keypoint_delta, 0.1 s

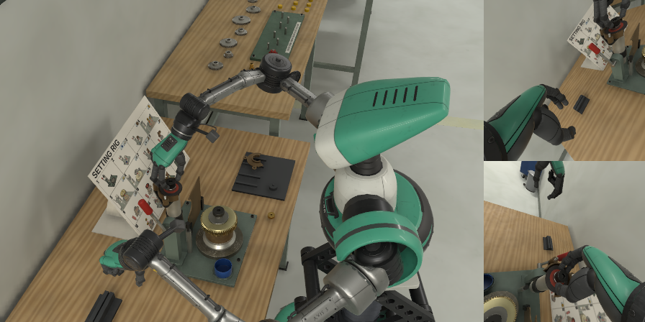R -186 1010 1029, 0 100 1, -76 1 -65, 27, tips 15 26 124, 24 68 125, 6 69 125, -9 39 59, -22 41 54. L -249 1009 719, 0 100 0, 71 0 -70, 45, tips 15 -17 124, 23 -77 125, 6 -77 125, -10 -40 66, -21 -39 60. Base. Camera 1321, 1 67 74, 100 -1 0

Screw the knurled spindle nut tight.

R499500501483500516516500481t500500500i500500500m500499500r499501506l501499503 L500500500503500496497500503t500500500i500500500m500500500r500500500l500500500 B500500500
